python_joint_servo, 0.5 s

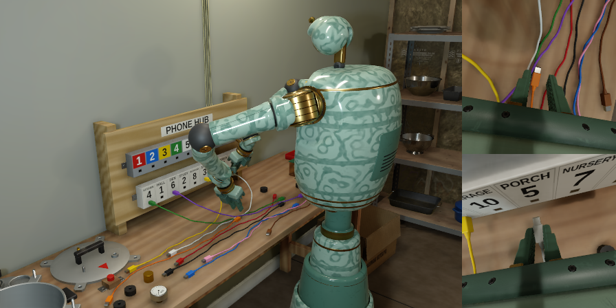R joints 89 0 -130 78 -140 58 -93, 531 -7 130, 50 1 -87, 1 -100 0, 14. L joints 75 45 -123 99 97 -27 -34, 368 158 64, 2 -50 -87, -100 -5 1, 26. Torso joints 449. Base. Camera -653 1362 818, 62 -72 -32, -76 -65 -2
right.servo_j([1.562, 0.000, -2.268, 1.361, -2.435, 1.020, -1.622])
right.gripper.move(0.014)
left.servo_j([1.317, 0.784, -2.149, 1.735, 1.698, -0.464, -0.598])
left.gripper.move(0.026)
torso.move(0.449)
base.move(0.000, 0.000, 0.000)

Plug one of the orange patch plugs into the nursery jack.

right.servo_j([1.552, -0.018, -2.263, 1.263, -2.371, 0.997, -1.703])
right.gripper.move(0.000)
left.servo_j([1.211, 0.746, -2.109, 1.618, 1.753, -0.431, -0.736])
left.gripper.move(0.020)
